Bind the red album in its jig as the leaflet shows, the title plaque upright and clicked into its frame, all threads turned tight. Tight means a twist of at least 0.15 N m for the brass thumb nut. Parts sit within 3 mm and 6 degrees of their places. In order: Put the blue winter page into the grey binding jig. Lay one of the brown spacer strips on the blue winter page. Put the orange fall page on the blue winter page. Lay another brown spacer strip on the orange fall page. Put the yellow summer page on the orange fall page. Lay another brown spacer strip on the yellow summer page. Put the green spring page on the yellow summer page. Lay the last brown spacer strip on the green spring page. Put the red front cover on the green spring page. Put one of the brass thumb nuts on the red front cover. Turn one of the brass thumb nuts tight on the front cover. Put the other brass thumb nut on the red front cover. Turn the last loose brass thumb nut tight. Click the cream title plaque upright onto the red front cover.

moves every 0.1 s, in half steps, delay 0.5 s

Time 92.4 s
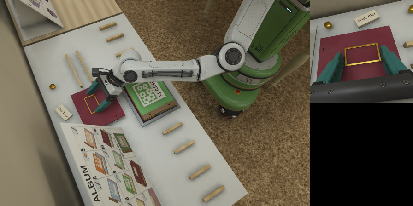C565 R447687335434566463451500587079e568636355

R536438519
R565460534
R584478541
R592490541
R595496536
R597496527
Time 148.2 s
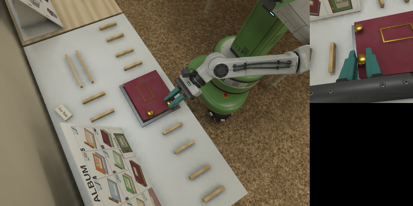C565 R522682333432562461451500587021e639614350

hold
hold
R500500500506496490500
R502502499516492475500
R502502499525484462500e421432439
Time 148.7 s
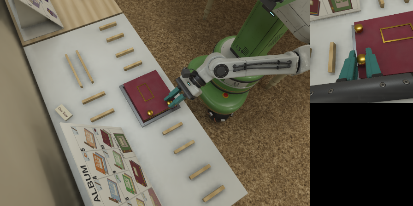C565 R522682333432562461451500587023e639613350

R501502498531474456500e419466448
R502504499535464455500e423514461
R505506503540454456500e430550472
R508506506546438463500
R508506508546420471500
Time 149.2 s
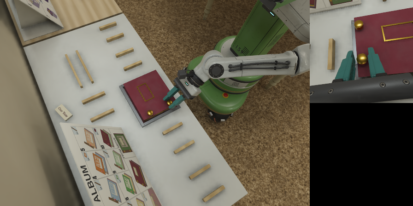C565 R522683332441573464447500585030e634608345

R506504507542406480500
R504504507537396490500
R502504506526390497500
R501502502512386499500
R500500500502386499500
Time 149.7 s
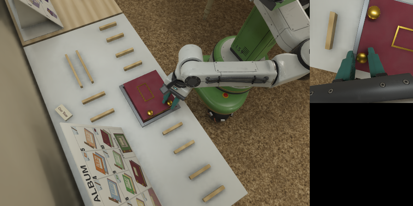C565 R524684333486597481415498553030e614610335

R500500500499388498500e501514504
R500500500500388500500e499506502
R500498500500386500500
R500500500500384500500
R500500500499384498500e496532509
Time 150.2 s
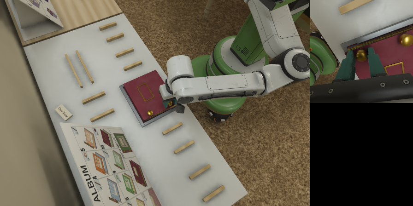C565 R524684334499600501409500458030e607620335

R500500500499384498500
R501500502500384500500e497532511
R500500500500384500500
R500498500500384500500
R500500500500384500500e494536516
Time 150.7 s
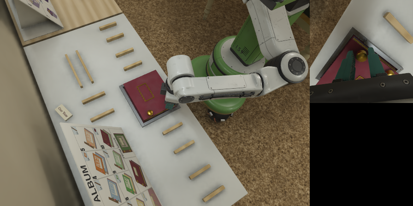C565 R524685334499600500492500400030e607626337

R500500500500384500500
R500500500500384500500
R501500502500384500500e489542522
R500500500500386500500
R500500500500386500500
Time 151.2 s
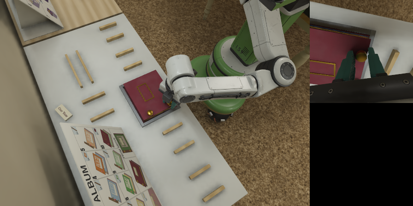C565 R524684334500600500584500445030e606635340

R500500500500384500500e484540523
R500498500500384500500
R500498500500406500500
R501500502500450500500
hold
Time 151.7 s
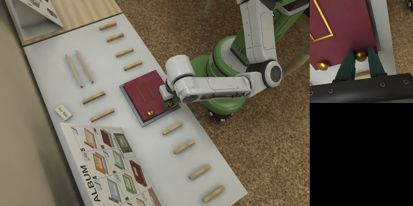C565 R524685334500600500588500547030e604646346

R500500500
hold
R500500500500500500470
hold
hold
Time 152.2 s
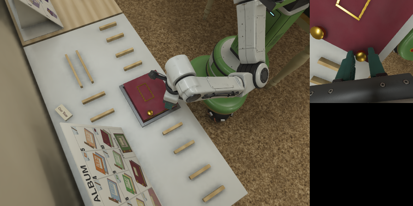C565 R524685334500600500532500595030e600656352

hold
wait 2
R498498501500522500500e513468478
R498498501500568500500e534410443
R500498500499602498500e534390437
R502498499499616498500
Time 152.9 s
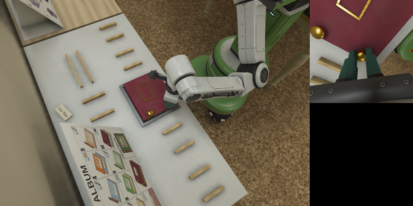C565 R524685334500600500532500595021e600656352

R500498500500620500500e510446475
R500498500502622499500
R500498500500622500500
R500498500500622500500e504460484
R501498502500622500500
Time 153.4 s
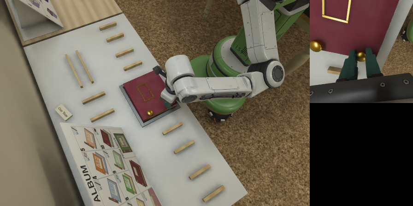C565 R524685334500600500568500573021e605642343

R501498502498622501500e503462487
R500498500498620501500
R502498499500614500500
R502498499500612500500
R500498500500616500500
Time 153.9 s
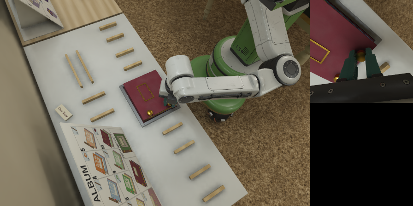C565 R524685334500600500596500471021e607630338

R500498500498620501500
R500498500498620501500
R500498500500620500500
R500498500500622500500e498470492
R500498500498622501500
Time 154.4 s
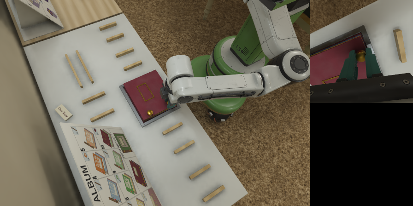C565 R524685334500600500519500402021e607622335

R500498500499622502500
R500498500501620502500e498474494
R500498500500618500500
R500498500500618500500e502508501
R500498500500618500500
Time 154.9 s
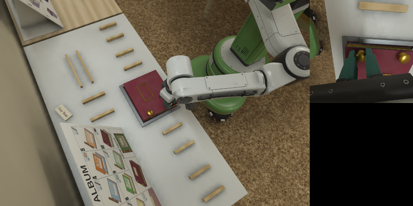C565 R524685334500600501420500439021e606616333

R500498500500612500510
R500498500500572500508
hold
R500498500500504500500
hold
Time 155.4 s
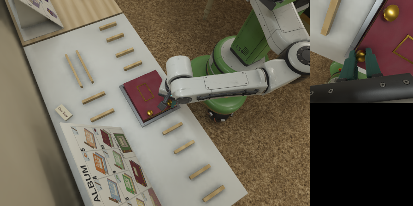C565 R524685334500600501410500544021e605612332

hold
R501500502500492500500
R501500502500450500500
R500498500500404500500e507516504
R500498500500382500500
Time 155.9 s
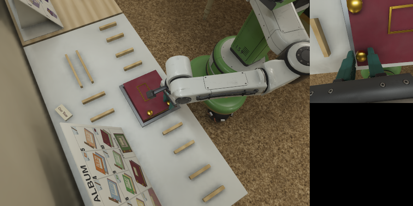C565 R524685334501600501445500584029e605611332

R500500500500380500500
R500500500500380500500e506522507
R500500500500380500500
R500498500500378500500
R501500502499378498500e502528508
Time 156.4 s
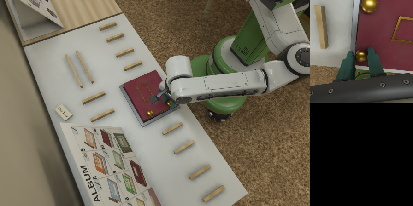C565 R524685334500600501420500559029e606613333

R500500500499378498500
R500500500500378500500
R500500500500378500500e501530510
R500500500500380500500
R500500500500380500500
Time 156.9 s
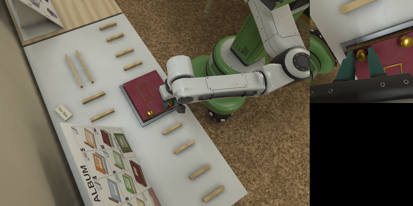C565 R524685334499600501411499454029e607620335

R501500502502380499500e497536513
R501498502502378499500
R500498500499378498500
R500500500499380498500e488538516
R500500500500380500500
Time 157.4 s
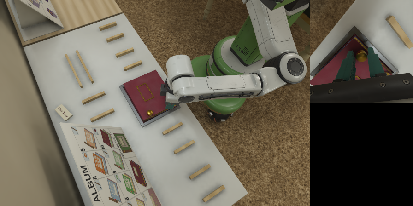C565 R524685334499600499503500400029e607628337

R500500500500378500500
R500500500500378500500e487542522
R500500500500380500500
R501498502500380500500e484542525
R499500502500380500500
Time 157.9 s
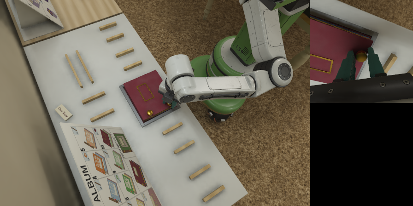C565 R524685334500600500591499459029e605639342

R500500500499386498471e482536524
R500500500499428498500
R502500499500474500500
R500500500
hold
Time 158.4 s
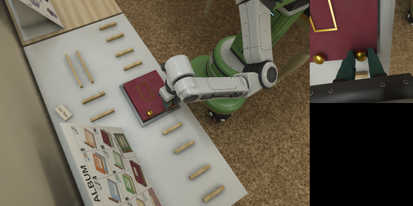C565 R524684334500600500577500564029e602650348

hold
R498498501500508500500e506486490
R498498501500550500500e528434457
R500498500500596500500e538394436
R501500502500616500500e529406448
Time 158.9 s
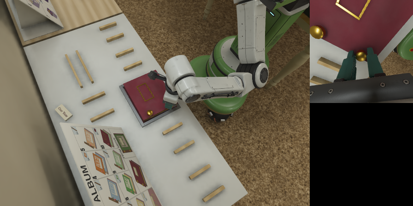C565 R524685334500600500532500595023e599656352

R501500502500620500500
R501500502500622500500e509454479
R501500502500622500500
R501498502500622500500
R501498502500622500500e505460486
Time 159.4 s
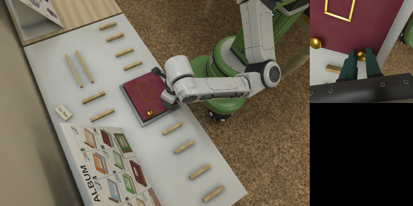C565 R524685334500600500563500578021e604644344

R500500500500620500500
R500500500500620500500
R502498499500622500500e505464488
R502500499500622500500
R501500498500618500500e503484495
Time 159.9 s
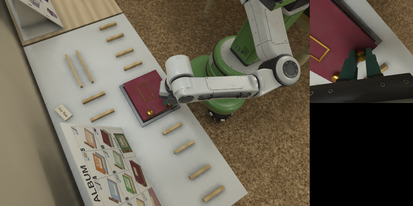C565 R524685334500600500597500477021e606631338

R499498498498616501500
R499498498499618502500
R502500499501620502500e500472494
R502500499500620500500
R502500499498622501500
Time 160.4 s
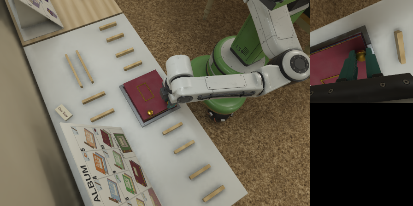C565 R524685334500600500522500402021e607621335

R499500498498622501500e496474493
R499500498498620501500
R499500498498618501500
R500500500501618502500e502504501
R500500500501620502500
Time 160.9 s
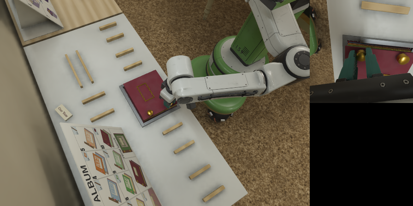C565 R524685334499600501423500436021e606616334

R500500500501618502500
R500500500500580500500
R498500501500534500500
hold
hold
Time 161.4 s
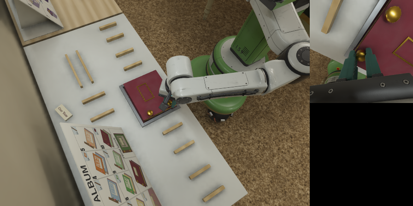C565 R524685334500600501408500540021e606612332

R500500500500498500510
R500500500500498500508
hold
hold
R501498502500496500500
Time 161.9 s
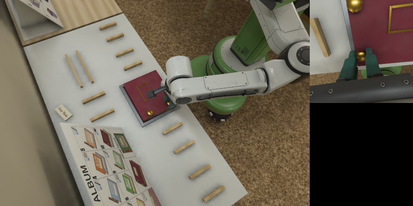C565 R524685334501600501446500584021e605610332

R501498502500460500500
R500498500500414500500
R500500500500386500500
R500500500500378500500e506524507
R498500501500378500500
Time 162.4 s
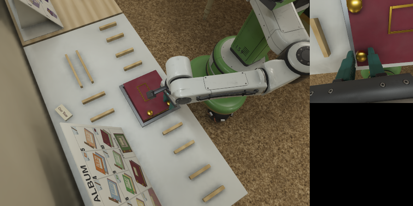C565 R524685334501600501445500584029e605611332

R500500500500380500500
R500500500499380498500e502524506
R501500502499378498500
R500498500500378500500
R502498499500378500500e501530510
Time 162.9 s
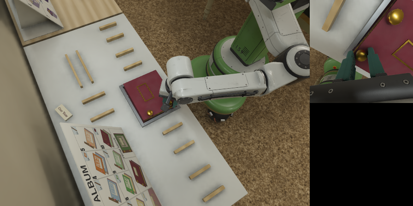C565 R524685334499600501401499512029e606615333

R500500500500380500500
R498500501500380500500
R500500500502378499500e495532512
R500500500501378498500
R501500502499380498500
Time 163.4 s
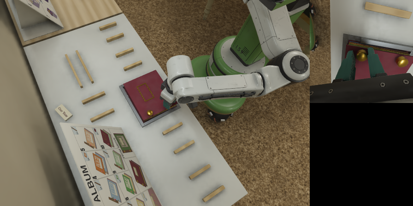C565 R524685334499600500446499416029e607623336

R500500500500380500500
R500500500500378500500e494538516
R500500500500378500500
R501498502499380498500
R500498500500380500500e485542523
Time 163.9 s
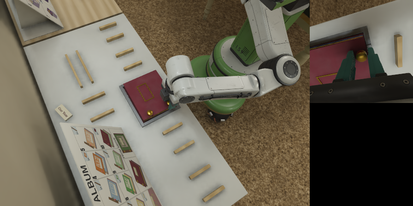C565 R524685334500600500552500415029e607632339

R498500501500378500500
R500500500500378500500
R501500502500380500500e483544528
R501500502500384500471e485534523
R500500500499420498500
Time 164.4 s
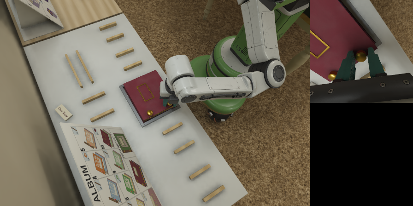C565 R524685334501600500600499509029e604643344

R500500500499466498500
hold
hold
hold
R500500500500504500500e505492495
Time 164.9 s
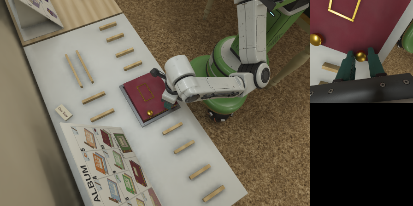C565 R524685334500600500539500592029e600655351

R498498501501540502500e525446464
R498498501501588502500e541396437
R502500499500614500500e533400445
R502500501500620500500
R502500501500622500500e509454479
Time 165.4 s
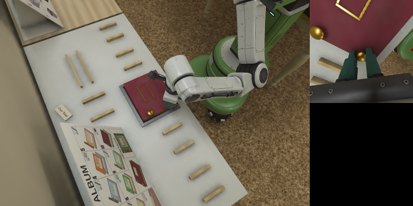C565 R524685334501600500533500595022e599656352

R500500500500622500500
R500500500500622500500e505456482
R500500500500622500500
R500500500500622500500
R500500500498620501500e505464488
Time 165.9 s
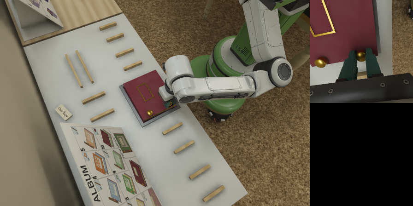C565 R524685334500600500593500537022e605638341

R500500500498620501500
R502500499500622500500
R502500499500620500500
R502500499500616500500
R500500500500618500500
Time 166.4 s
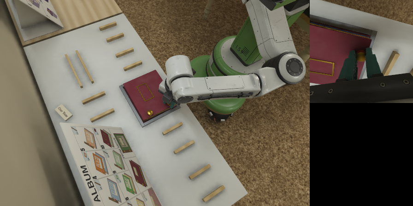C565 R524685334500600500573500432022e607627337

R500500500500620500500
R500500500500620500500
R502500499500620500500
R502500499501622502500e498472494
R500500500501622502500
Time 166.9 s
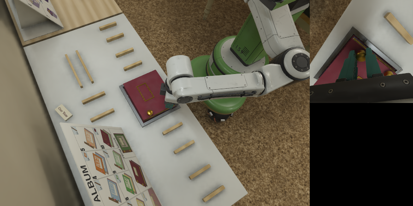C565 R524685334500600500473500404022e607620334

R500500500498620501500
R500500500498618501500e499494498
R500500500501618502500e502506501
R500500500501618502510
R500500500500590500507
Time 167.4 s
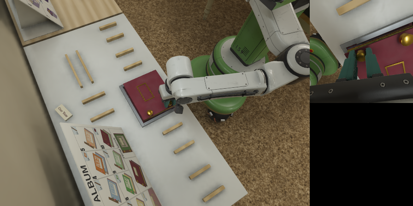C565 R524685334500600501402500482022e606614333

R500500500500542500500
hold
hold
R500498500500470500500
R500498500500422500500
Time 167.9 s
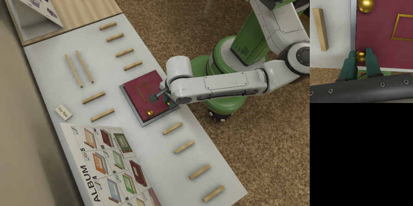C565 R524685334500600501437500578022e605611332

R500498500500388500500
R501500502500378500500e508522506
R501500502500378500500
R500500500500380500500
R500500500500380500500
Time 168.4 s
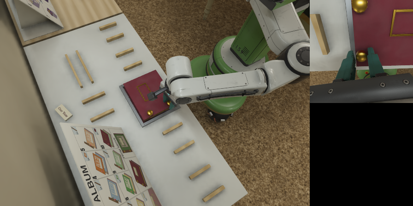C565 R524685334500600501433500574029e605611332

R500500500500378500500e498524507
R500500500499378498500
R500500500501380498500
R500500500500380500500
R500498500500378500500e499532511
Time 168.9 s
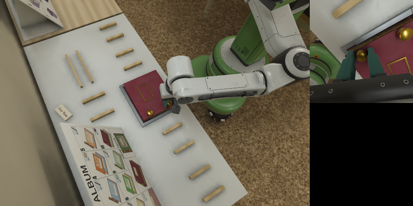C565 R524685334499600501404499473029e607618334

R500498500500378500500
R500500500500380500500
R501500502500380500500e494534514
R500500500500378500500
R500500500500378500500
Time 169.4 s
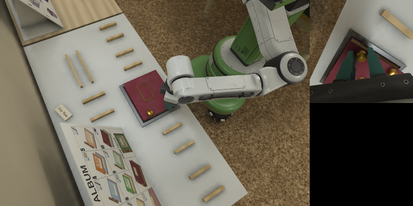C565 R524685334499600500483500402029e607626337

R500500500502378499500e488540518
R500500500502380499500
R500500500499380498500
R499500502499380498500e484544523
R499498502500378500500
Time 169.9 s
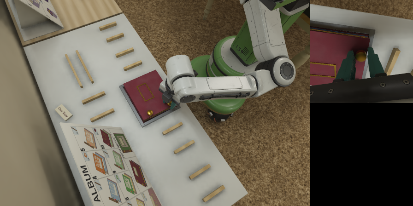C565 R524685334500600499581500442029e606636340

R500498500500378500500
R500500500500380500500e482538526
R500500500500410500500
R500500500500458500500e497506505
hold
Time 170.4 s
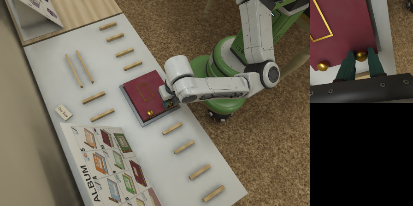C565 R524685334501600500588499548029e603648346

hold
R501498502500500500471
hold
hold
R500500500
